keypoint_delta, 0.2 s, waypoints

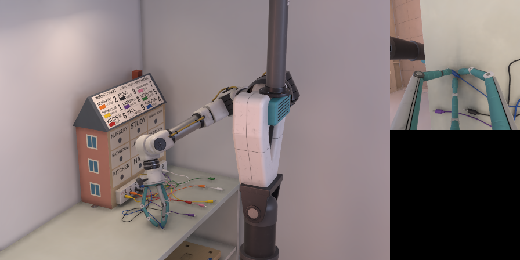R -131 997 1825, 16 94 -30, -43 34 83, 19, tips 0 -16 199, 14 8 199, -14 8 199. Base. Camera 1011, 0 33 94, 100 1 0

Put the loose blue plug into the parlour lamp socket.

R502501497501499497497502504t500500501i501500500m499500500 B500500500
